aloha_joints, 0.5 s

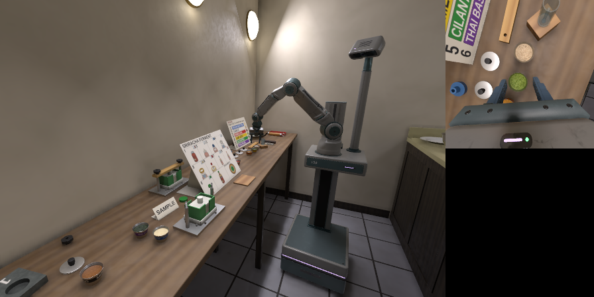R joints 67 40 -33 102 11 34 57, -1 -549 96, -25 -14 -96, -41 91 -3, 56. Torso joints 564. Base. Camera 1591 74 516, -83 -49 -27, -51 86 -1
[1.161, 0.697, -0.573, 1.778, 0.185, 0.600, 0.992, 0.51, 0.564, 0.000, 0.000, 0.000]

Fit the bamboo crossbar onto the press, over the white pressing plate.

[1.326, 0.976, -0.638, 1.337, 0.256, 0.858, 1.157, 0.51, 0.564, 0.000, 0.000, 0.000]
